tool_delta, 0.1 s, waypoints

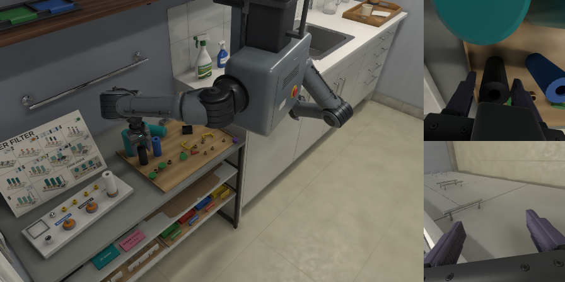R 485 1052 1494, 42 70 58, -37 71 -60, 94. L -330 1030 1137, 0 100 0, 86 0 51, 56. Base. Camera 1118, 0 65 76, 100 0 0

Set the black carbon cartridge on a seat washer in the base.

R500501500 L500500499500500500495 B500500500
